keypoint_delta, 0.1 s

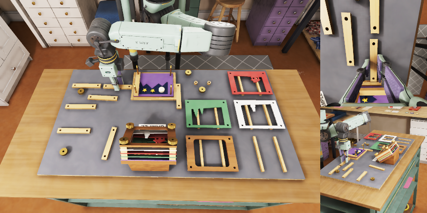R -189 616 493, 0 100 0, 5 0 100, 17. Base. Camera 1508, -2 85 53, 100 2 0

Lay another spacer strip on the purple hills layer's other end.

R500493500500500506500500494 B500500500
